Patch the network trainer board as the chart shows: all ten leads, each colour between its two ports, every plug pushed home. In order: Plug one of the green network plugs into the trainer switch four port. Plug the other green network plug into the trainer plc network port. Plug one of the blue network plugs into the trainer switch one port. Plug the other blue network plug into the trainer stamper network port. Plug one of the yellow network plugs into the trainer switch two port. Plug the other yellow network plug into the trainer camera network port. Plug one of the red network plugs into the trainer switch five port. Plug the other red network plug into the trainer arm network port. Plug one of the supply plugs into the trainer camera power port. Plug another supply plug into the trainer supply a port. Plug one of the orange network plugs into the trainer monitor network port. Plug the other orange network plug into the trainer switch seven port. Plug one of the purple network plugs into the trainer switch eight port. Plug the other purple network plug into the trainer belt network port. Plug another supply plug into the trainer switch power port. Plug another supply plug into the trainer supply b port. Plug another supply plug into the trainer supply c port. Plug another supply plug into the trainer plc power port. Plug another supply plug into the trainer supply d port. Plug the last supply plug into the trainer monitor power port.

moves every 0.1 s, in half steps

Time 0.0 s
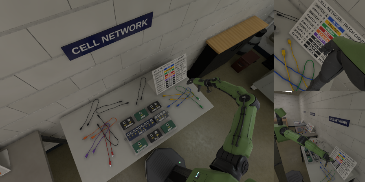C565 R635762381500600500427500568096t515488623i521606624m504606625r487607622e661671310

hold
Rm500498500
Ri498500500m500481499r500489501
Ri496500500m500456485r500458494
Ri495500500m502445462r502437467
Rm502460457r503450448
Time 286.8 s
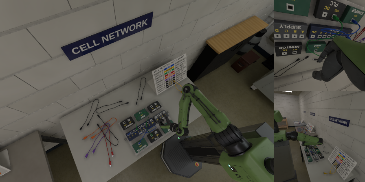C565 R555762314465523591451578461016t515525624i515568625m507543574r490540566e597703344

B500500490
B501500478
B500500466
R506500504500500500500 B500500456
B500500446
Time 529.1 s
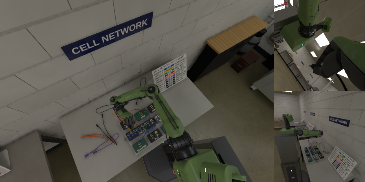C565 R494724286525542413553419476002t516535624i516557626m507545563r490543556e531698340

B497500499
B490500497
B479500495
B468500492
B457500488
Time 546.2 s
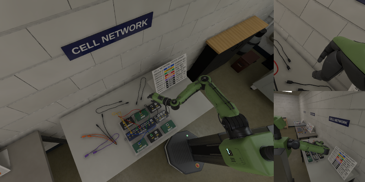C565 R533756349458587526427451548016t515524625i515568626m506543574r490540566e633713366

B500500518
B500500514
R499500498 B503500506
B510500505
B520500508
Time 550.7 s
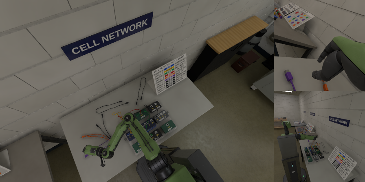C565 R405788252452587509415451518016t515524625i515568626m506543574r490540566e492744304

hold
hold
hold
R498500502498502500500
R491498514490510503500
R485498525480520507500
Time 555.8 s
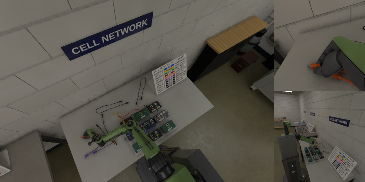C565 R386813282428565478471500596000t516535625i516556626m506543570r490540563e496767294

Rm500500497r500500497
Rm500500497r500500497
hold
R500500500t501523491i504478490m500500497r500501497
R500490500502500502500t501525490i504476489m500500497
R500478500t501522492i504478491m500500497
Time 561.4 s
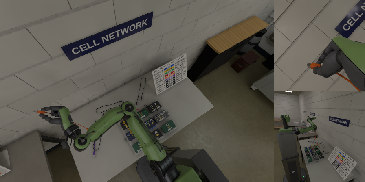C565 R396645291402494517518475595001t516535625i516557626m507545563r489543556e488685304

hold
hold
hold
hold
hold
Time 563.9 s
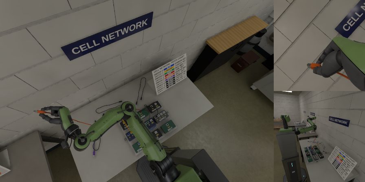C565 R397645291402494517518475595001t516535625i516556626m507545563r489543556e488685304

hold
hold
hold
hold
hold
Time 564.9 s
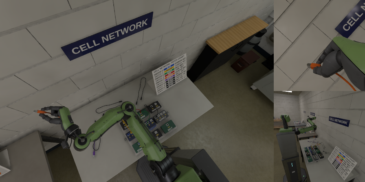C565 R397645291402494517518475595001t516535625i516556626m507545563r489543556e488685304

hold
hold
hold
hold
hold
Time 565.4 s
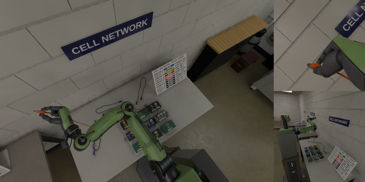C565 R397645291402494517518475595001t516535625i516556626m507545563r489543556e488685304

hold
hold
hold
hold
hold
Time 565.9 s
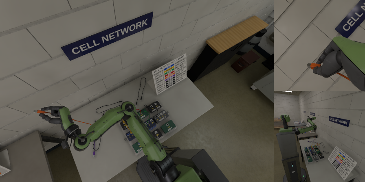C565 R397645291402494517518475595001t516535625i516556626m507545563r489543556e488685304

hold
hold
hold
hold
hold
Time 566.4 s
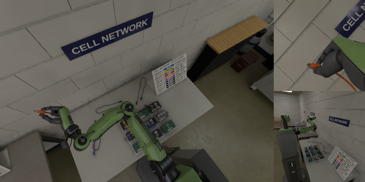C565 R397645291402494517518475595001t516535625i516556626m507545563r489543556e488685304

hold
hold
hold
hold
hold
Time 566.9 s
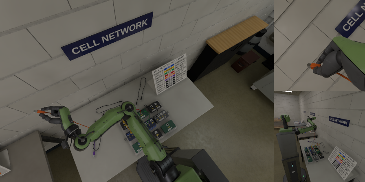C565 R397645291402494517518475595001t516535625i516556626m507545563r489543556e488685304

hold
hold
hold
hold
hold
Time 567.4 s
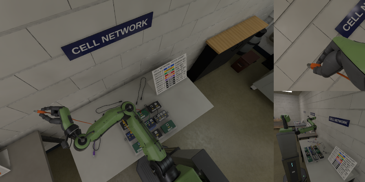C565 R397645291402494517518475595001t516535625i516556626m507545563r489543556e488685304

hold
hold
hold
hold
hold
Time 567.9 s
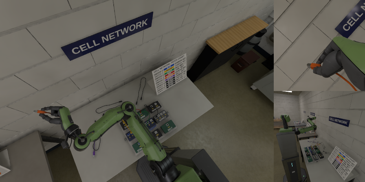C565 R397645291402494517518475595001t516535625i516556626m507545563r489543556e488685304

hold
hold
hold
hold
hold
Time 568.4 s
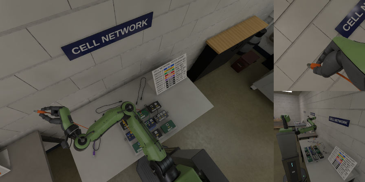C565 R397645291402494517518475595001t516535625i516556626m507545563r489543556e488685304

hold
hold
hold
hold
hold
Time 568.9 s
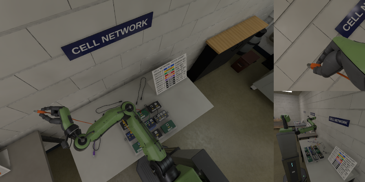C565 R397645291402494517518475595001t516535625i516556626m507545563r489543556e488685304

hold
hold
hold
hold
hold
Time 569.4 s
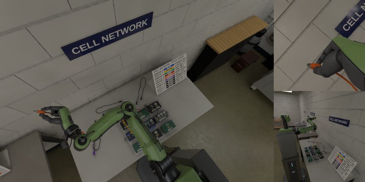C565 R397645291402494517518475595001t516535625i516556626m507545563r489543556e488685304

hold
hold
hold
hold
hold
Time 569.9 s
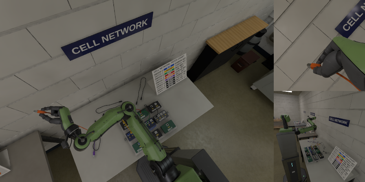C565 R397645291402494517518475595001t516535625i516556626m507545563r489543556e488685304

hold
hold
hold
hold
hold
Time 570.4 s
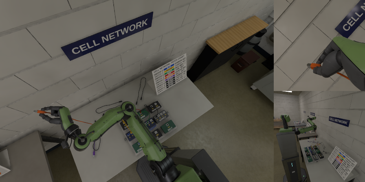C565 R397645291402494517518475595001t516535625i516556626m507545563r489543556e488685304

hold
hold
hold
hold
hold
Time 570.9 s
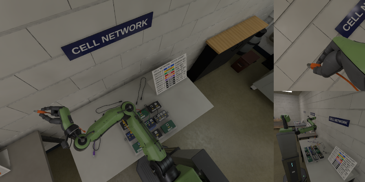C565 R397645291402494517518475595001t516535625i516556626m507545563r489543556e488685304

hold
hold
hold
hold
hold
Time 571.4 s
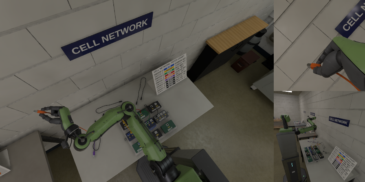C565 R397645291402494517518475595001t516535625i516556626m507545563r489543556e488685304

hold
hold
hold
hold
hold
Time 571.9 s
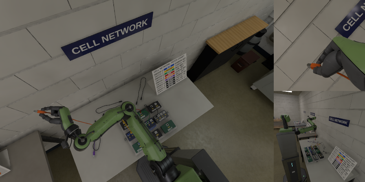C565 R397645291402494517518475595001t516535625i516556626m507545563r489543556e488685304

hold
hold
hold
hold
hold
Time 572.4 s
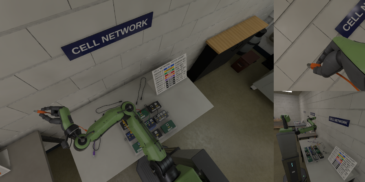C565 R397645291402494517518475595001t516535625i516556626m507545563r489543556e488685304

hold
hold
hold
hold
hold
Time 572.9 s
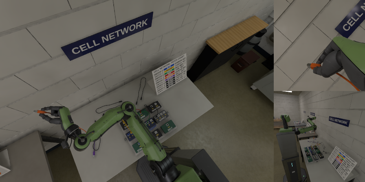C565 R397645291402494517518475595001t516535625i516556626m507545563r489543556e488685304

hold
hold
hold
hold
hold
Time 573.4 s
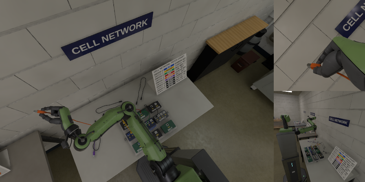C565 R397645291402494517518475595001t516535625i516556626m507545563r489543556e488685304

hold
hold
hold
hold
hold
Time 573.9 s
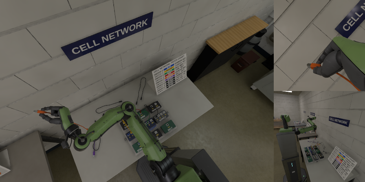C565 R397645291402494517518475595001t516535625i516556626m507545563r489543556e488685304

hold
hold
hold
hold
hold
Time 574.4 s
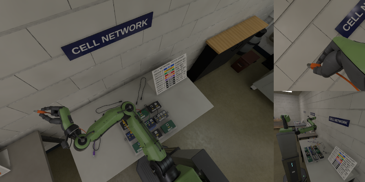C565 R397645291402494517518475595001t516535625i516556626m507545563r489543556e488685304

hold
hold
hold
hold
hold
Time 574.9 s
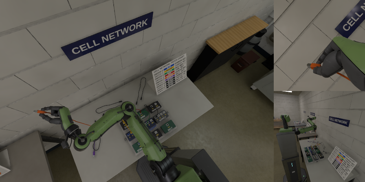C565 R397645291402494517518475595001t516535625i516556626m507545563r489543556e488685304

hold
hold
hold
hold
hold
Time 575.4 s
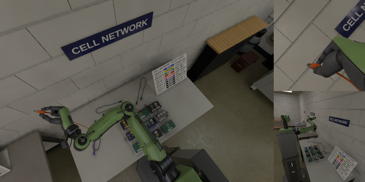C565 R397645291402494517518475595001t516535625i516556626m507545563r489543556e488685304

hold
hold
hold
hold
hold
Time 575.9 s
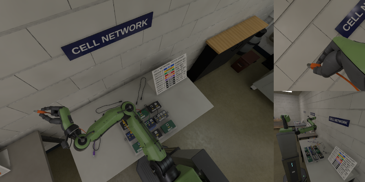C565 R397645291402494517518475595001t516535625i516556626m507545563r489543556e488685304

hold
hold
hold
hold
hold
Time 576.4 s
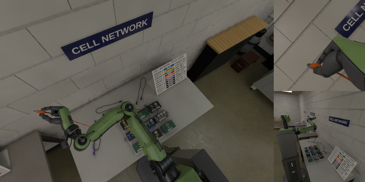C565 R397645291402494517518475595001t516535625i516556626m507545563r489543556e488685304

hold
hold
hold
hold
hold
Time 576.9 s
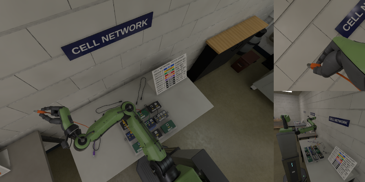C565 R397645291402494517518475595001t516535625i516556626m507545563r489543556e488685304

hold
hold
hold
hold
hold
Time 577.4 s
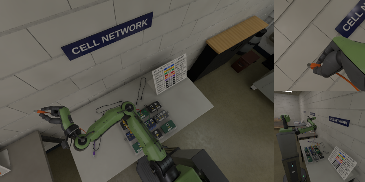C565 R397645291402494517518475595001t516535625i516556626m507545563r489543556e488685304

hold
hold
R500498500
R500488500e500488500
R500472500e500472500
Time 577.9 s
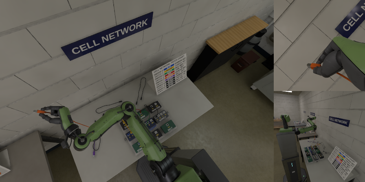C565 R396644292402494517518475595001t516535625i516556626m507545563r489543556e488684304

R502458498e500460500
R502454496e500456500
R500458498e500454500
R500470498e500466500
R500486500
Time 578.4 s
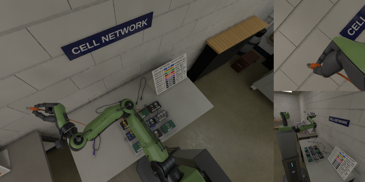C565 R397633291402494517518475595001t516535625i516556626m507545563r489543556e488673304

hold
R500500500
hold
hold
hold
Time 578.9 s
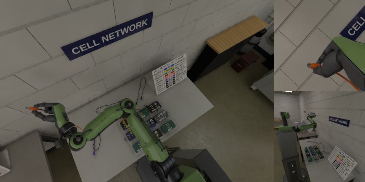C565 R397633291402494517518475595001t516535625i516556626m507545563r489543556e488673304

B500500496
B500500487
R500500500 B500500475
B500500462
R504498504 B500500450
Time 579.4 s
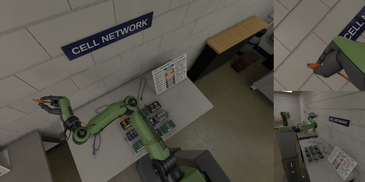C565 R402633303403494524524475594001t516535625i516556626m507545563r489543556e495673309

B500500440
R502498502 B500500433
B500500428
R502498500 B500500425
B500500424
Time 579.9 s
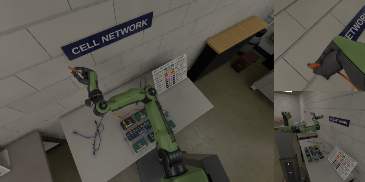C565 R433633343412494548547475584001t516535625i516556626m507545563r489543556e523674326

B500500426
B500500431
B500500438
B500500447
B500500457
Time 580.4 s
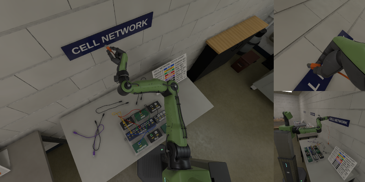C565 R471633374427494568567475570001t516535625i516556626m507545563r489543556e554674334

R498500497 B500500469
B500500482
R496502498
hold
hold
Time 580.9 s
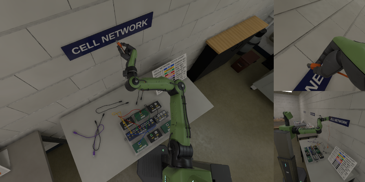C565 R481633379431494572571475566001t516535625i516556626m507545563r489543556e562673335

hold
hold
hold
hold
hold
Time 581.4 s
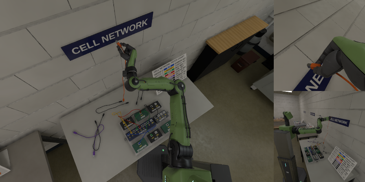C565 R481633379431494572571475566001t516535625i516556626m507545563r489543556e562673335

hold
hold
hold
hold
hold
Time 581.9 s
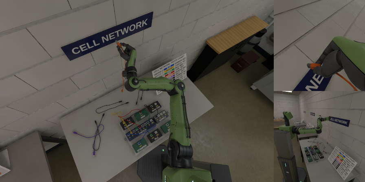C565 R481633379431494572571475566001t516535625i516556626m507545563r489543556e562673335

hold
hold
hold
hold
hold
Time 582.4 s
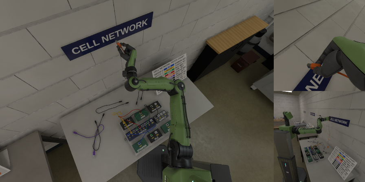C565 R481633379431494572571475566001t516535625i516556626m507545563r489543556e562673335

hold
hold
hold
hold
hold
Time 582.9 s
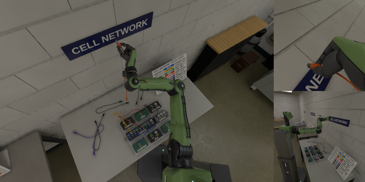C565 R481633379431494572571475566001t516535625i516556626m507545563r489543556e562673335

hold
hold
hold
hold
R492512506501500487500
